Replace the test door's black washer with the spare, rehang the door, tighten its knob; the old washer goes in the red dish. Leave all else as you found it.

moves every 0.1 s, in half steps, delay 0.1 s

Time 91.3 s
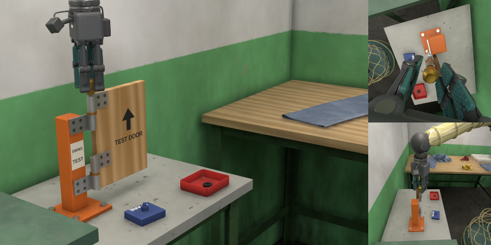C516 R452560547500600500461500592037e566473525

R500500500500412500500e511510551
R500500500500396500500
R499500502500394500500
R500500500500394500500e510522560
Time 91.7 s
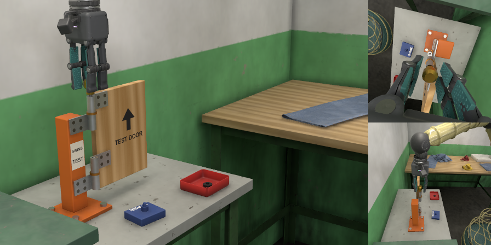C516 R452560548500600500419500559037e568475533

R501500498498394499500
R502500501498394499500
R500500500500394500500e507528553
R500500497500394500500
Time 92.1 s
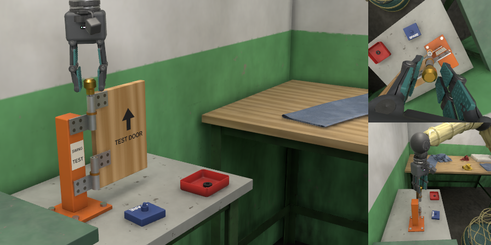C516 R452560548500600500402500482037e570479545

R500502500498394499500
R500500500498392499500e502532547
R498500499499394502500
R500500500499394502500e503532542
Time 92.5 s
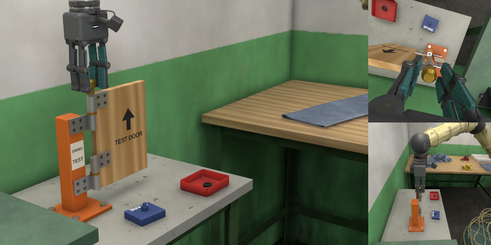C516 R452560547500600500445500417037e570486556

R500500500500394500500
R500502500500394500500e499534534
R500500497500394500500
R500500500500394500500e496536532
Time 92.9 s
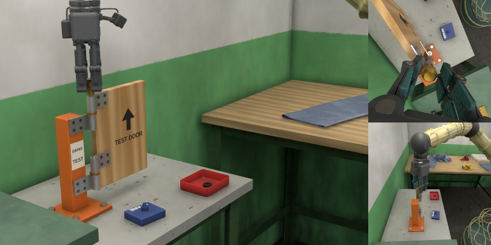C516 R452560548500600500521500402037e571493564

R500500500500392500500
R500502500500394500500e495534526
R501500498500394500500
R501500498500394500500e493532522
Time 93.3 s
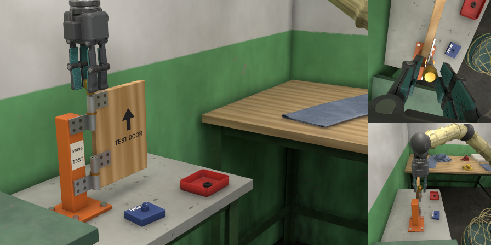C516 R452560548500600500585500448037e570500570

R498500499500394500500
R500500500500394500500e493532520
R500500500500394500500
R500500500500394500500e494530515
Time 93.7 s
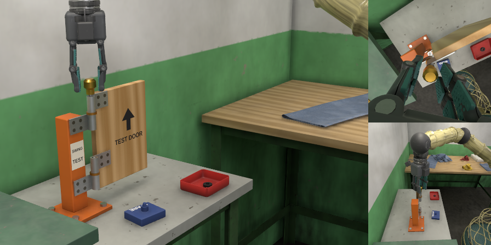C516 R452560548500600500597500525037e569507575

R500500497500392500500
R501502498500392500500e493528512
R500500500500404500500
R500500500500442500500
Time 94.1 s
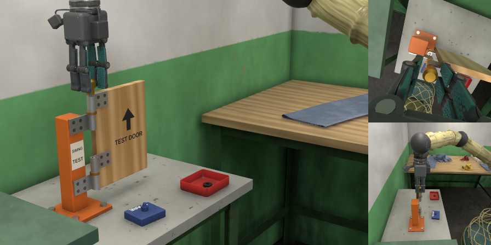C516 R452560548500600500549500587037e568513578

hold
hold
hold
R500500500500500500463
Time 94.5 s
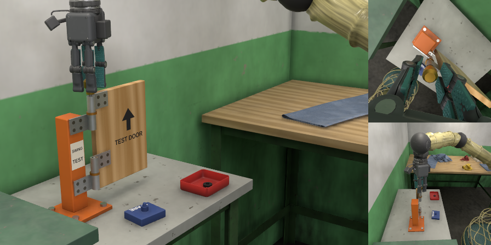C516 R452560548500600500525500597037e568514578

hold
hold
hold
R500498497500510500500e497502500
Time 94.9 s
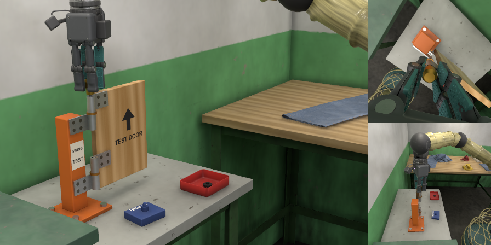C516 R452560548500600500525500597024e568514578

R500498497500550500500e498494496
R500500497500588500500
R500500497500604500500e502474487
R500500497500606500500
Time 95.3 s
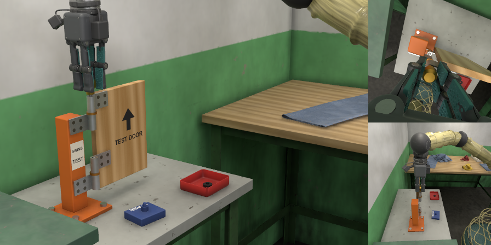C516 R452560548500600500565500576024e568512577

R500498497500606500500e504472485
R500498497500608500500
R500498497500608500500e503472482
R500498497500606500500
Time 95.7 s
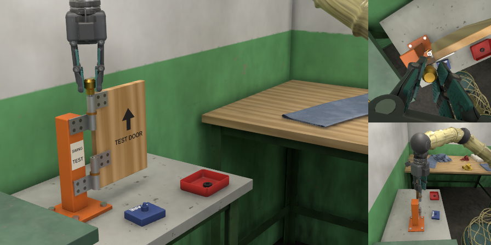C516 R452560548500600500600500506024e569506574

R500498497500606500500e503470480
R500498497500608500500
R500498497500606500500e502468474
R500498497500606500500
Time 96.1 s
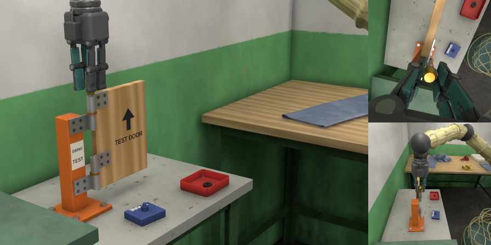C516 R452560548500600500574500432024e570499570

R500498497500606500500e501470473
R500498497501608498500
R500498497500608500500
R500498497501606498500e498468463
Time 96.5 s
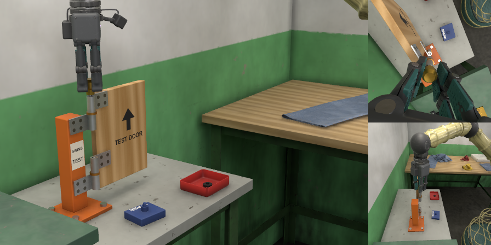C516 R452560548500600500502500400024e571492564

R500498497501606498500
R500498497500606500500e497470460
R500498497500606500500
R500498497501606498500e494472455
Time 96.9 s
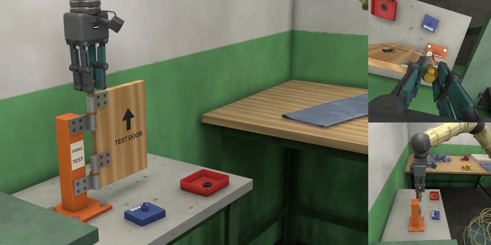C516 R452560548500600500430500429024e571485555

R500498497501608498500
R500498497500608500500
R500498497501606498500e492478448
R500498497501606498500
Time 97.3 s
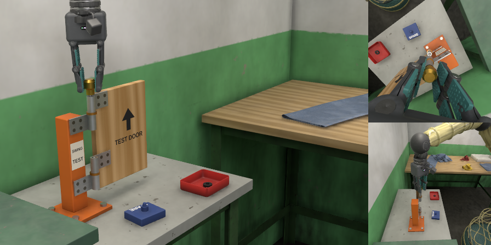C516 R452560548500600500400500502024e570479545

R500498497501606498500
R500498497501606498500e488482443
R500498497501606498500
R501498498501598498500
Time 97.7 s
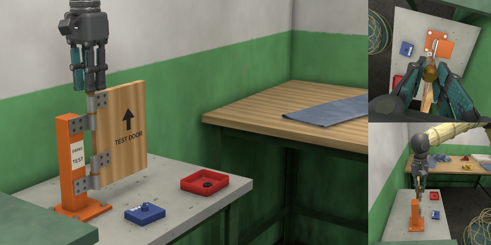C516 R452560548500600500431500573024e568475533

R500498497501558498500
hold
R501498498500502500500
hold
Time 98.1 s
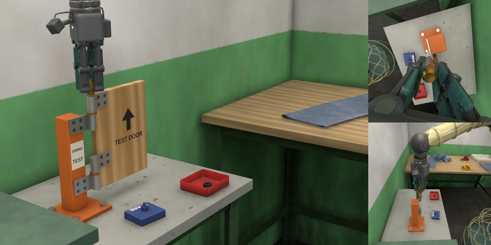C516 R452560548500600500462500592024e566473525

hold
R500498497500498500513
hold
hold
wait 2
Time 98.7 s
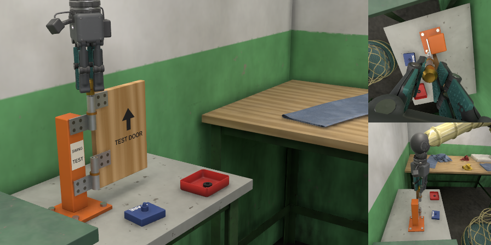C516 R452560548500600500462500592030e566473525

hold
R502500501500490500500
R502500501500452500500e508508536
R500500500500412500500
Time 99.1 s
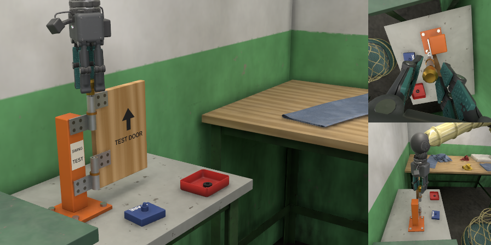C516 R452560547500600500455500589037e566473525

R500500503498396499500
R500500500498394499500e510520560
R500500497500394500500
R500500500500394500500e509524557
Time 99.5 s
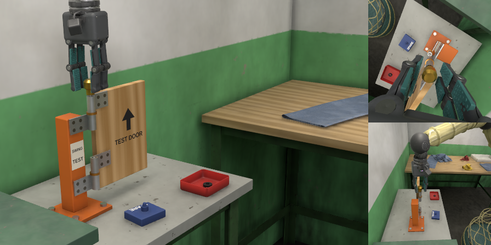C516 R452560547500600500405500532037e568476537

R500500500500394500500
R500502500500392500500
R500500500498392499500e506530552
R500500497498394499500
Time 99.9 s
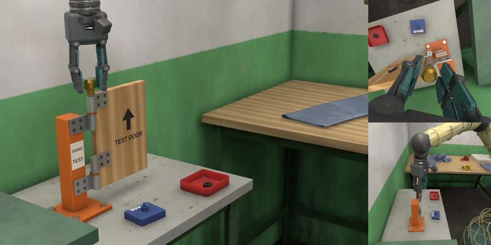C516 R452560548500600501411500454037e570481548

R499500502500394500500e504532548
R500500500499394502500
R501500498498394499500
R500500500500394500500e499536537
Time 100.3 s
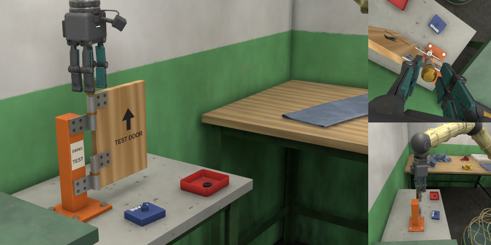C516 R452560548500600500472500404037e571488559

R498500499500394500500
R500502500500394500500
R501500498500394500500e497534530
R500500497500392500500
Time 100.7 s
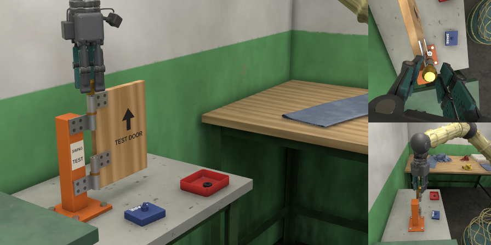C516 R452560548500600500549500413037e571495566

R499500502498394499500
R500500500500394500500e496534525
R501500498500394500500
R500502500500392500500e494532521
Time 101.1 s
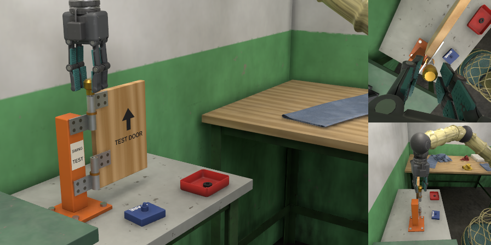C516 R452560548500600500597500475037e570502572

R500500500500392500500
R500500500500394500500e495530516
R501500498500394500500
R500502500500394500500e494530515
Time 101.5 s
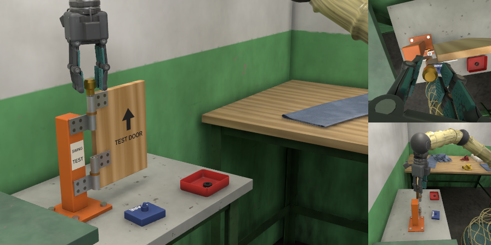C516 R452560548500600500585500553037e569509576

R498500499500394500500
R498500499498404499500e494526511
R501500498500442500500
R501500498500480500500
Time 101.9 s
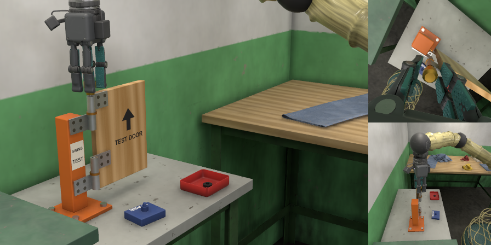C516 R452560548500600500529500596037e568514578

hold
hold
R500500500500500500463
hold
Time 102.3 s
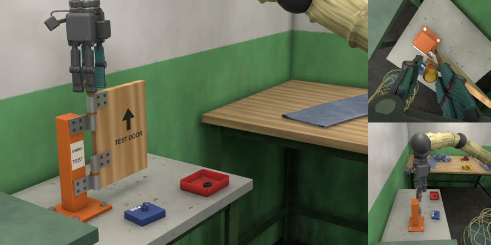C516 R452560548500600500525500597037e568515579

R500500500
hold
R500500497500510500500
R500500497500550500500e502490494
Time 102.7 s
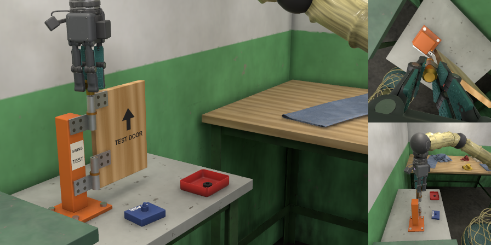C516 R452560548500600500526500597024e568515579

R500500497500588500500
R500500497500604500500e504476488
R500500497500606500500
R500500497500606500500e502474487
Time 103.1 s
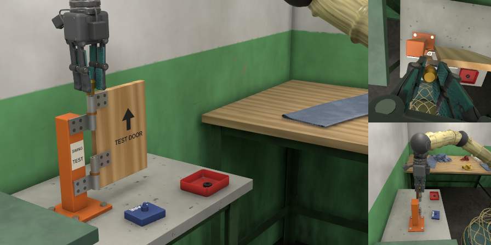C516 R452560548500600500579500562024e569511577

R500500497500606500500
R500500497500606500500e503472482
R500500497501608498500
R500500497500608500500e503470480
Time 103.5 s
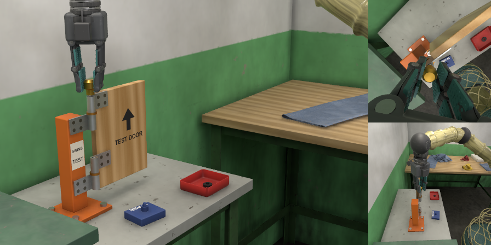C516 R452560548500600500599500487024e570505574

R500500497500606500500
R500500497501606498500e501470476
R500500497501606498500
R500500497500606500500e501470473
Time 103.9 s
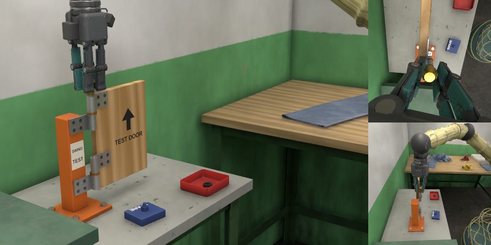C516 R452560548500600500559500419024e570498569

R500500497500608500500
R500500497500606500500
R500500497500606500500e498470466
R500500497500608500500
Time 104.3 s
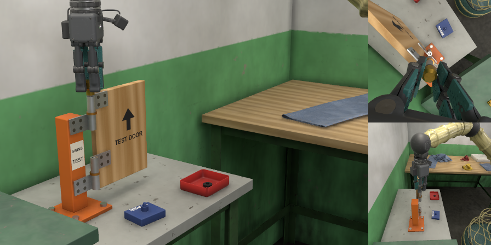C516 R452560548500600500483500401024e571491562

R500500497500608500500e496470462
R500500497501606498500
R500500497500606500500
R500500497500606500500e494472455
